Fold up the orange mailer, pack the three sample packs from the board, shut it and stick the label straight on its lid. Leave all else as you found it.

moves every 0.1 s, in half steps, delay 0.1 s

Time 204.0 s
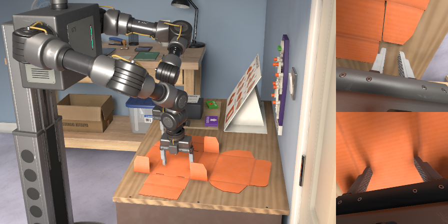C521 R504694615506598520596500471096e466591563 L494690679505599513405500532028e510589716

L502520501
L501524498
L502520494
L500512488
L500506486
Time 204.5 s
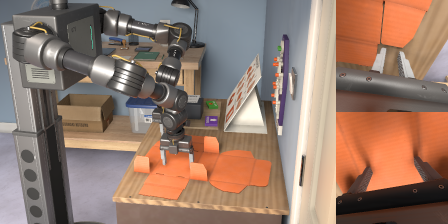C521 R504694615506598520596500471096e466591563 L493694679504599513405500532028e509592715

L501502487
L502502489
L503502492498500496500
L503500492493502486500
L503498492489504476500
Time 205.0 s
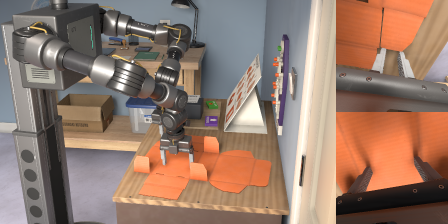C521 R504694615506598519596500471096e466591563 L493694677507599513405502532027e509592714

L502496494486504470500
L500494493479500477500
L501494491469494492500
L499490490463492505500e509502596
L499486490459494512500e503502621
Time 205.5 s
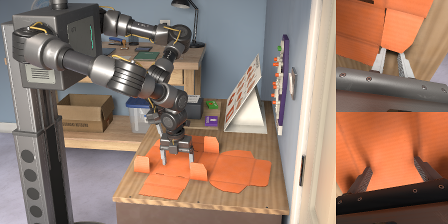C521 R504694615506598520596500471096e466591563 L493692677524597497407523528028e510594723

L499484487458498513500
L498482484458500513500
L498480477462500514500
L495478468471500512500
L492478457482502512500
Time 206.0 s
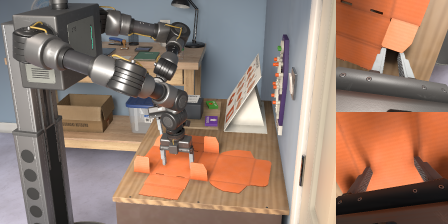C521 R504694615506598519596500471096e466591563 L492688674514593465404522519028e506596751

L489480450494504513500
L488482445504508517500
L484486440511510519500e522470414
L484494433515510521500e518472395
L481504426516510520500
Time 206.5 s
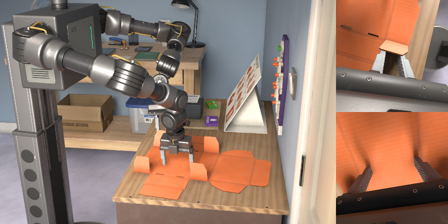C521 R504694615506598519596500471096e466591563 L488683661500593464404509525028e510592736

L482520429516506513500
L486532441515504503500
L491538456513502499500
L494536470511500498500
L498530482508498498500
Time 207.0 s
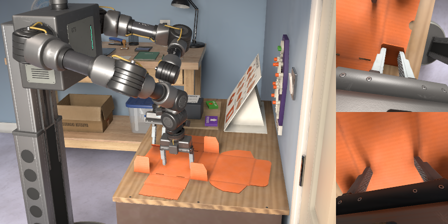C521 R504694615506598520596500471096e466591563 L484689647492597476404500529028e508595714

L501522491
L504514498
L503510499
hold
hold
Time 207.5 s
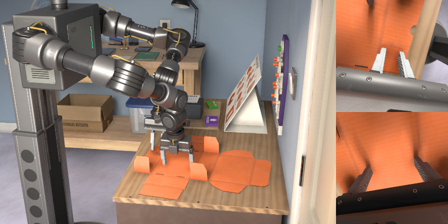C521 R504694615506598520596500471096e466591563 L483692645493597478404500528028e507596711

L502500497503502499500
L503490492506502499500
L500480488506500499500
L501474487508500498500
L500480488
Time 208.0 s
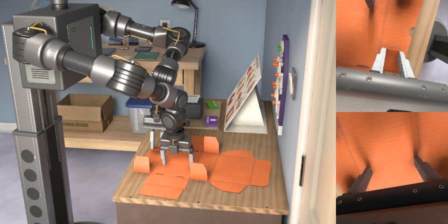C521 R504694615506598520596500471096e466591563 L483688643495598482404500529028e507593707

hold
L503500499
hold
hold
L507508522515498495540e496484476
